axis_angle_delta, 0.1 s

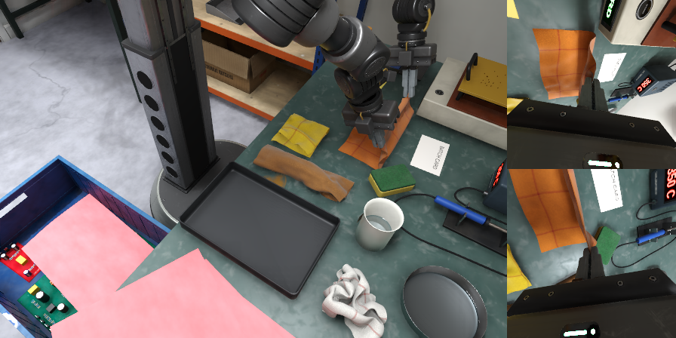R 560 11 104, 39 20 -90, 92 0 40, 2. L 559 219 110, 37 -32 -87, 92 -1 40, 2. Base. Camera 637 -634 741, -35 51 -79, 83 56 0

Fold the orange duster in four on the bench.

right position: -1.6 -0.1 -1.4; rotation: -0.25 -0.97 0.02 0.7; gripper: 0.0
left position: -1.5 0.3 -1.4; rotation: 0.66 -0.75 -0.01 0.4; gripper: 0.2
